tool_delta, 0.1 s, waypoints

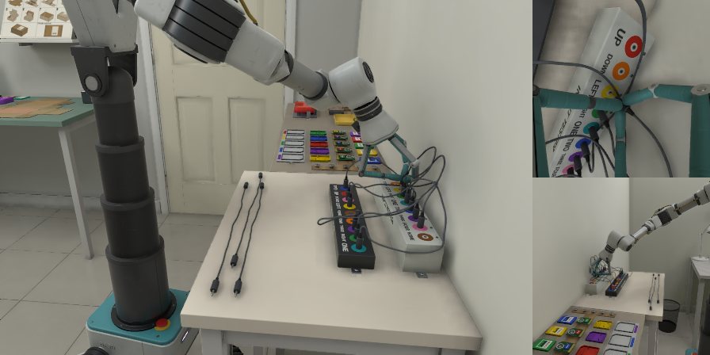R 335 357 818, 52 86 -2, 85 -51 -13, 5, tips 0 -5 162, 9 3 169, -10 4 168. Base. Camera 426, 0 38 93, 100 0 0

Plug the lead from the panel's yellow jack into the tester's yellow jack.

R509502503500500500495t500502499i486494491m512495492 B500499500
